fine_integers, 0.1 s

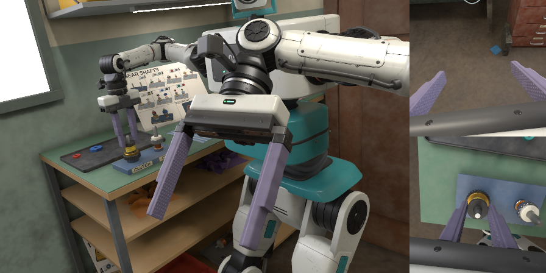R 295 -419 95, 0 0 -100, -99 -11 0, 39. L 511 319 210, 69 20 -69, 29 -96 0, 128. Base. Camera 687 615 429, -53 -78 -31, -79 59 -14
29463,-41867,9461,-23377,20947,-5,3948,51073,31882,21046,-27643,-4072,-11754,12800,0,0,0

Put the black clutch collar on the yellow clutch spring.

29460,-41868,9460,-23367,20946,10,5148,51072,31881,21044,-27644,-4071,-11754,12800,2,-1,0
